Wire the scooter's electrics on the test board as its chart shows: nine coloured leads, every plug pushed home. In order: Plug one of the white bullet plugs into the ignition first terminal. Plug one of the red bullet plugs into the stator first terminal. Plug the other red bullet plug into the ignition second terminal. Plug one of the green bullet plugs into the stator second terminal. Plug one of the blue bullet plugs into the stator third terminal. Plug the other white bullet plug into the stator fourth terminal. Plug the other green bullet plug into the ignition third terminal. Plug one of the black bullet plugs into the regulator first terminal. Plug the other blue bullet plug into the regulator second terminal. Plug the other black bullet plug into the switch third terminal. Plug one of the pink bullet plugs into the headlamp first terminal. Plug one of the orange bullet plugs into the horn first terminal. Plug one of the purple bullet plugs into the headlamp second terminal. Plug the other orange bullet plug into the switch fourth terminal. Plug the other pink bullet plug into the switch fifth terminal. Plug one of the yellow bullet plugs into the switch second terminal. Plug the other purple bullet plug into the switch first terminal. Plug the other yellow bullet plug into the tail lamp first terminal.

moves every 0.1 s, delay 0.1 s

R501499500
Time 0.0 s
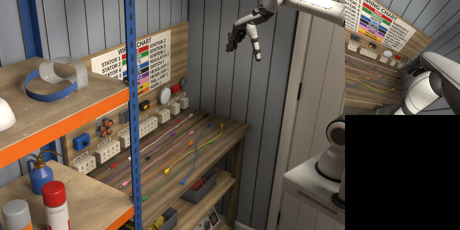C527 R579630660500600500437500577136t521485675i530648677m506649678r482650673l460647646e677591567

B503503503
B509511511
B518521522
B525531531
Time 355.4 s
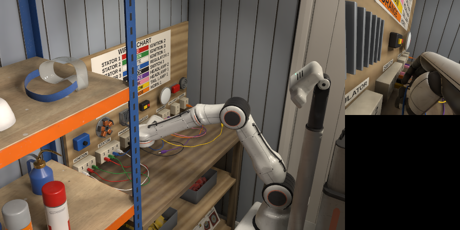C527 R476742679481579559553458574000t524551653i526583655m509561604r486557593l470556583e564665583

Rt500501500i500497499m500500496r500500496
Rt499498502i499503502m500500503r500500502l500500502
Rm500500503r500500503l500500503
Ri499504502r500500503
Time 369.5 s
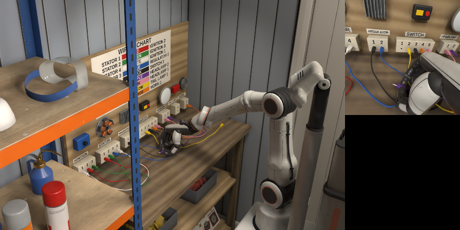C527 R495754656459588477445496584000t524552654i526580657m509561593r486558583l470558575e602651577

R491496489500507500500t503521489m500502497
R491495490501509500500t504522488r500502498l500501498
R492495492501509500500i501480487m500502498
R493494494501507500500
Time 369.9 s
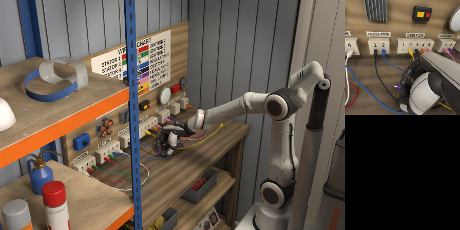C527 R490753652456588482455496589000t522553654i527579657m509563590r486559580l469559573e603650573

R495496495500506500500i503479487r500502499
R495495496500506500500
R495495497501505500500
R496495498501505500500
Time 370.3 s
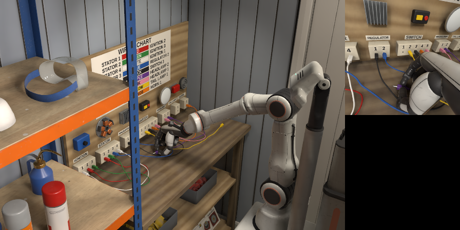C527 R488751650455588487464495593000t522553654i527579657m509564589r486561579l469560572e604650571

R496495498500506500500
R496494499501507501500
R496492500502509501500
R495490502502511500500
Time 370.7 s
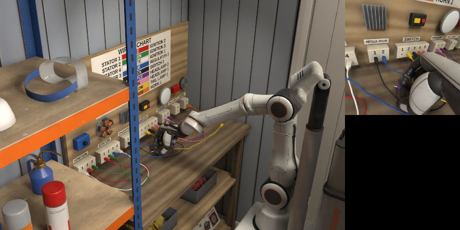C527 R486749649453588492472494596000t522553654i527579657m509564589r486561579l469559572e605650570

R495488504503513500500
R495485507505517500500
R495482511506523500500
R496482516508525499500
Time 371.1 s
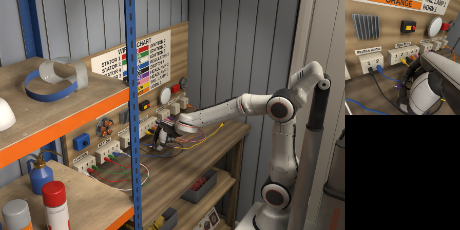C527 R483743653453588508495489599000t522553654i527579657m509564589r486561579l469560572e604650570

R498486519509526498500
R499490521509526497500
R498496522509525496500
R493503520508522496500
